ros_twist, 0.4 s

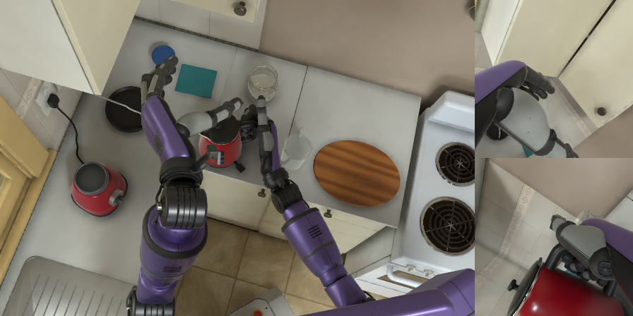R 884 -270 150, 80 59 10, 59 -81 0, 0, tips 94 175 136, 39 91 137, 9 88 129, -21 82 121, -51 86 127. L 798 -129 688, 43 -82 -38, -88 -47 0, 159, tips 26 11 218, 37 -174 219, 7 -175 219, -22 -176 213, -48 -173 184. Camera 277 131 1820, 27 -20 -94, -49 -87 5

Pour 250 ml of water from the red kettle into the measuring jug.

right_twist: {linear: {x: -0.001, y: 0.001, z: 0.008}, angular: {x: 0.03, y: 0.06, z: 0.00}}
right_gripper: {position: 0.000}
right_thumb: {thumb_x: 0.000, thumb_y: 0.000, thumb_z: 0.000}
right_index: {index_x: 0.000, index_y: 0.001, index_z: -0.003}
right_middle: {middle_x: 0.000, middle_y: 0.000, middle_z: -0.003}
right_ring: {ring_x: 0.000, ring_y: 0.000, ring_z: -0.003}
right_little: {little_x: 0.000, little_y: 0.000, little_z: 0.000}
left_twist: {linear: {x: 0.000, y: 0.000, z: 0.000}, angular: {x: 0.00, y: 0.00, z: 0.00}}
left_gripper: {position: 0.159}
left_thumb: {thumb_x: 0.000, thumb_y: 0.000, thumb_z: 0.000}
left_index: {index_x: 0.000, index_y: 0.000, index_z: 0.000}
left_middle: {middle_x: 0.000, middle_y: 0.000, middle_z: 0.000}
left_ring: {ring_x: 0.000, ring_y: 0.000, ring_z: 0.000}
left_little: {little_x: 0.000, little_y: 0.000, little_z: 0.000}
